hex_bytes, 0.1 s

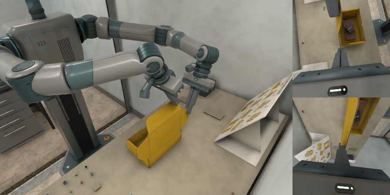R 83 442 554, 35 88 32, -68 1 73, 0. L 148 546 613, -30 91 -27, -68 -1 73, 2. Base. Camera 715, -5 60 80, 100 8 0

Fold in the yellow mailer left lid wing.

82985C85A800800800FFF800800800800800800FFF800800800
